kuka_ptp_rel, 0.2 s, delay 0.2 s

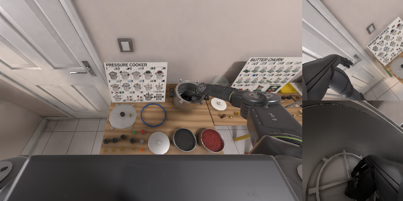R joints 63 40 -105 55 120 -31 -39, 549 -271 8, -22 0 -98, 78 60 -17, 6, tips 14 25 90, 15 50 91, 5 38 53, -8 36 47, -18 35 43. L joints 55 132 -30 118 124 -68 4, 304 442 543, 0 0 -100, -100 0 0, 81, tips 13 11 103, 20 -89 104, 5 -90 105, -9 -33 56, -18 -32 51. Torso joints 889. Base. Head 0 58. Camera 122 0 695, 53 0 -85, 0 -100 0

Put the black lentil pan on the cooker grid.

R: GRIP(11.9)
R: SET_index({index_x -0.5, index_y 1.7, index_z 0.3})
R: SET_middle({middle_x 0.0, middle_y -1.2, middle_z 4.5})
R: SET_ring({ring_x 0.0, ring_y -0.1, ring_z 1.5})
R: SET_little({little_x -0.4, little_y -1.6, little_z 3.7})
